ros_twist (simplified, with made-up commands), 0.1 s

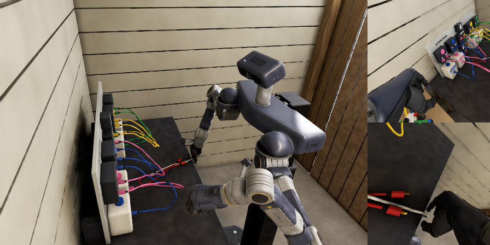R 201 -348 -3, 0 23 -97, -2 -97 -23, 15, tips 15 26 124, 15 67 125, 6 44 74, -10 40 66, -22 39 60. L 406 342 386, 12 -25 -96, -88 43 -22, 12, tips 15 -28 124, 16 -66 125, 6 -44 75, -10 -40 66, -21 -39 59. Base. Camera 598 864 1014, -22 -83 -51, -97 24 2

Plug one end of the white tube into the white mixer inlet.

right_twist: {linear: {x: 0.004, y: 0.002, z: -0.040}, angular: {x: 0.00, y: 0.00, z: 0.00}}
right_gripper: {position: 0.011}
right_thumb: {thumb_x: 0.001, thumb_y: 0.010, thumb_z: -0.001}
right_index: {index_x: 0.000, index_y: 0.000, index_z: 0.000}
right_middle: {middle_x: 0.000, middle_y: 0.000, middle_z: 0.000}
right_ring: {ring_x: 0.000, ring_y: 0.000, ring_z: 0.000}
right_little: {little_x: 0.000, little_y: 0.000, little_z: 0.000}
left_twist: {linear: {x: 0.000, y: 0.000, z: 0.000}, angular: {x: 0.00, y: 0.00, z: 0.00}}
left_gripper: {position: 0.012}
left_thumb: {thumb_x: 0.000, thumb_y: 0.000, thumb_z: 0.000}
left_index: {index_x: 0.000, index_y: 0.000, index_z: 0.000}
left_middle: {middle_x: 0.000, middle_y: 0.000, middle_z: 0.000}
left_ring: {ring_x: 0.000, ring_y: 0.000, ring_z: 0.000}
left_little: {little_x: 0.000, little_y: 0.000, little_z: 0.000}
cmd_vel: {linear: {x: 0.000, y: 0.000}, angular: {z: 0.00}}
